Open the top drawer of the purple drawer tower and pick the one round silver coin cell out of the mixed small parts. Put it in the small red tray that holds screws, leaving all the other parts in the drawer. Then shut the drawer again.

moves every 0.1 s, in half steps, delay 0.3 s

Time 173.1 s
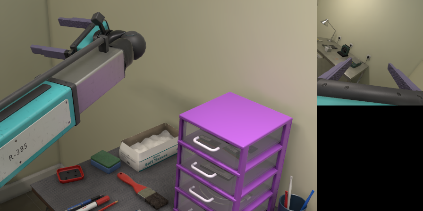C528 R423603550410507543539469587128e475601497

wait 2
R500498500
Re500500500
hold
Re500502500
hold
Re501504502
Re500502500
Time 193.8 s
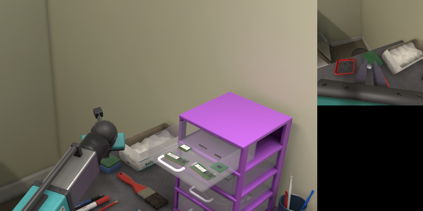C528 R460709558488570570599500517019e459665486

R433528499500484500500
R430532497500482500500
R434536496500482500500
R441540497500484500500
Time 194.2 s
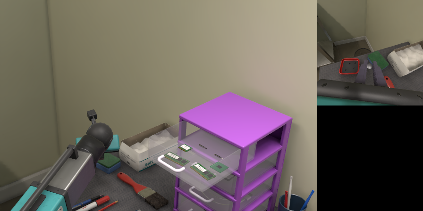C528 R452712557483570569597500523019e455667486

R451544497498488501500
R464542499498492501500
R477538500500494500500
R490530499500496500500
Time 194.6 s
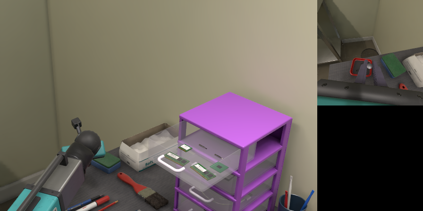C528 R438720557475570567594500535019e448674487

R497520499500498500507
R500510500
hold
hold
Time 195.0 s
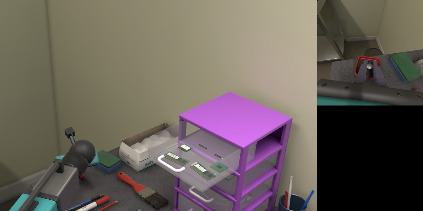C528 R432728557472571565592500540019e445681487

hold
hold
R505476497502500496500
R511450491507500493500
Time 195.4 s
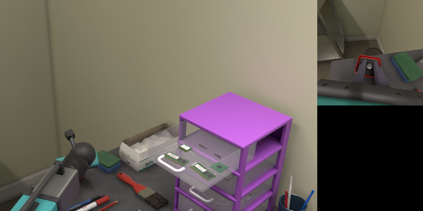C528 R432729557472571565592500540026e445682487

R526430474511508491500
R543424459511518488474
R555424449512526485500
R560426446510530486500
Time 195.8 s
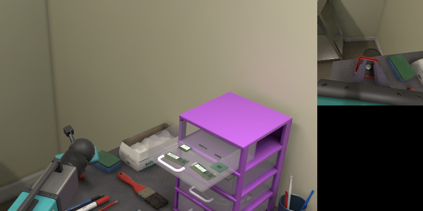C528 R434722555475569567592495539026e445678486

R563426446504532488500
R563426446500532488500
R562428447497534488500
R561430443494534490500
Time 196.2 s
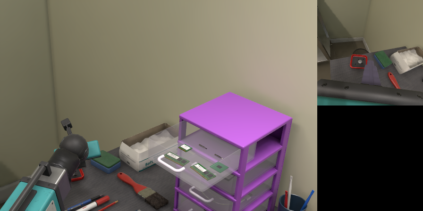C528 R446706544495565576597484520000e442668470

R561432439492534491500
R560434434492534491500
R558436431492532491500
R558440426490532492500
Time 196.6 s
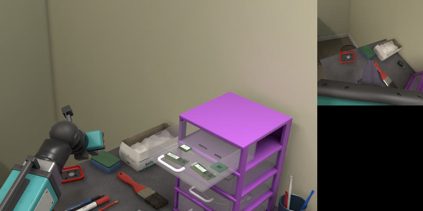C528 R459690532518567572597477497000e439655460

R556442423489530493500
R552444421489528493500
R551448416487526494500
R552454413487524494500
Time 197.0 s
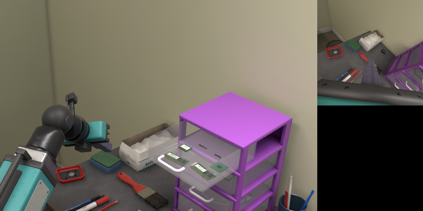C528 R472677516538569561592470476000e438642454

R550460410484518493500
R549464408483514492500
R550470410481510493500
R552474418481506493500
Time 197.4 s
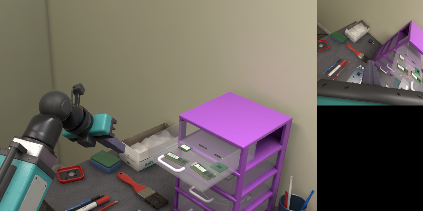C528 R484665496552572546585463463000e440629445

R552482444487504494500
R546490471491502494500
R527496490495502496500
R510498496
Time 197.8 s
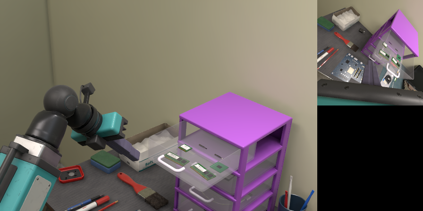C528 R493660480557574536581455463000e444624439

hold
hold
R509500511
R520500521
R529500527501500497500
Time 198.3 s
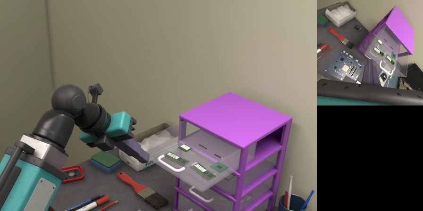C528 R498659477559574533580452463000e448623438

R531500530502500496500
R539500539505500492500
R550500549505500490500
R554500553506500487500
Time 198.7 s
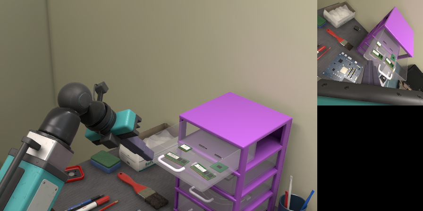C528 R502659481560573533580452463000e450623441

R557498554508500486500
R553498552509498487500
R549500548507498489500
R540500538505500490500
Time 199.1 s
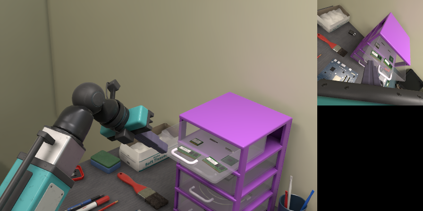C528 R511659491565568535576448461000e456626448

R532500532505500492500
R525498525504500495500
R518500517502500496500
hold
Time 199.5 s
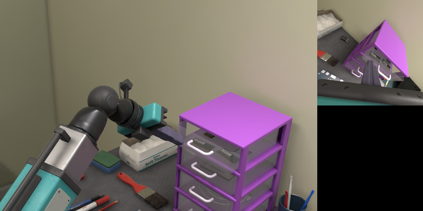C528 R522659501570560539571443459000e462629456

R501500502
hold
hold
R488498489
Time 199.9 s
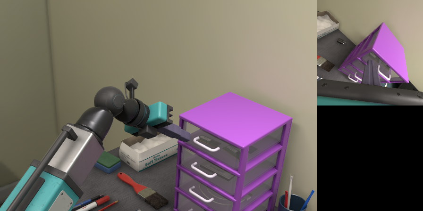C528 R526659505572558539570442458000e464631458

R474494474
R461486461
R454480456500500500540
R454470456500500500540
R460466459500500500540
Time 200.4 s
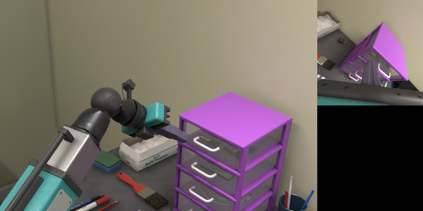C528 R523658502572557540570442458000e462631456

R471468469500500500540
R480474479500500500540
R489486490498500501540
R496494498500500500540
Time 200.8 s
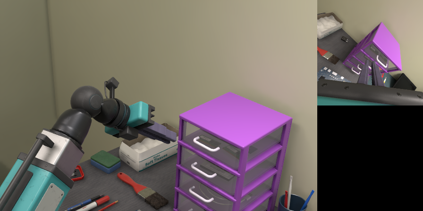C528 R514652493572557540570442458021e454627447

R500500500500500500540
R500500500500500500527
hold
hold
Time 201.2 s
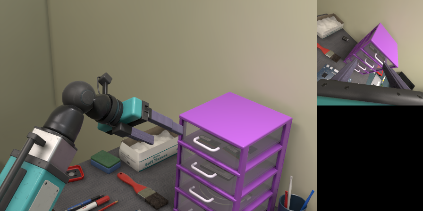C528 R511649490572557540570442458111e451624444

hold
hold
hold
hold
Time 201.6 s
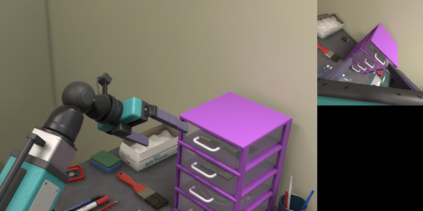C528 R511649490571557540570442458128e451624444

hold
hold
hold
hold
